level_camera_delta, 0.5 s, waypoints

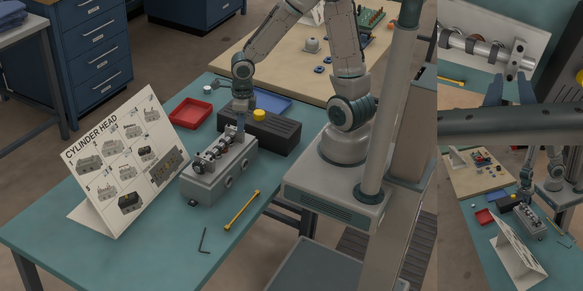R 72 984 1368, 0 100 0, 16 0 99, 22. Camera 1144, 0 61 79, 100 0 0

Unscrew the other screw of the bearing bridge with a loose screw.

R500492500500631500500
